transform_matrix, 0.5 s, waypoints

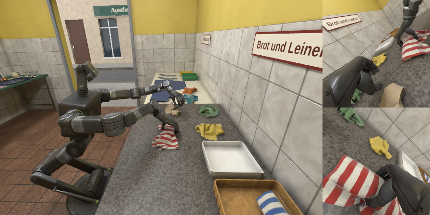R 635 -107 23, 4 0 -100, 100 -5 4, 64, tips 15 -3 124, 21 79 126, 4 74 126, -12 70 122, -28 105 102. L 718 168 87, 22 -41 -88, -42 77 -47, 32, tips 15 -23 124, 21 -70 125, 4 -70 125, -12 -71 122, -28 -73 109. Base. Camera 564 -1005 604, 1 91 -41, 100 -3 -3
right matrix: 0.047 0.998 0.041 0.635 0.999 -0.047 -0.001 -0.107 0.000 0.041 -0.999 0.023; gripper: 0.064; thumb: 0.015 -0.003 0.124; index: 0.021 0.079 0.126; middle: 0.004 0.074 0.126; ring: -0.012 0.070 0.122; little: -0.028 0.105 0.102
left matrix: -0.879 -0.422 0.223 0.718 -0.477 0.775 -0.415 0.168 0.002 -0.471 -0.882 0.087; gripper: 0.032; thumb: 0.015 -0.023 0.124; index: 0.021 -0.070 0.125; middle: 0.004 -0.070 0.125; ring: -0.012 -0.071 0.122; little: -0.028 -0.073 0.109
base: 0.000 0.000 0.000

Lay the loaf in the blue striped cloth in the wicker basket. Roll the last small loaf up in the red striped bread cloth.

right matrix: 0.048 0.998 0.041 0.635 0.999 -0.048 -0.001 -0.107 0.000 0.041 -0.999 0.023; gripper: 0.050; thumb: 0.015 -0.001 0.125; index: 0.021 0.070 0.126; middle: 0.004 0.070 0.125; ring: -0.012 0.066 0.121
left thumb: 0.015 -0.023 0.125; index: 0.021 -0.071 0.125; middle: 0.004 -0.071 0.126
